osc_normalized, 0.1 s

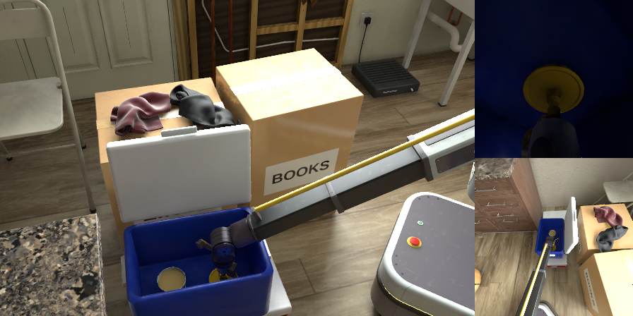R 697 505 258, 0 0 -100, 7 -100 0, 0. Camera 281 1187 1496, 36 -65 -67, -87 -49 1

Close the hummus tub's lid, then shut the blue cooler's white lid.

[0.009, 0.009, 0.090, 0.000, 0.000, 0.000, 1.00]
